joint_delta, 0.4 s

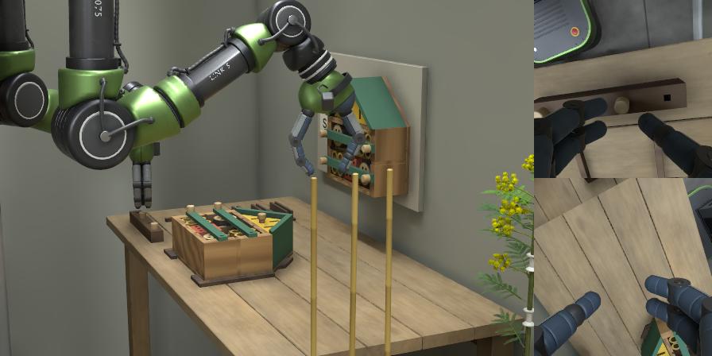R joints 5 -10 131 -16 -83 -158, 426 -279 261, 0 0 -100, -86 50 0, 40, tips 0 -29 145, 12 28 146, -12 28 147. L joints 22 -8 96 -25 -64 -131, 406 389 67, -4 -9 -100, 43 90 -10, 28, tips 0 23 145, 12 -23 146, -12 -22 146. Torso joints 828. Base. Camera -424 -1413 555, 53 82 -22, 84 -55 -1

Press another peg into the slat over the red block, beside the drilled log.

R500500500499500500499t500500500i500500500m500500500 L502498486494520509499t500498500i500502500m500502500 B500500500
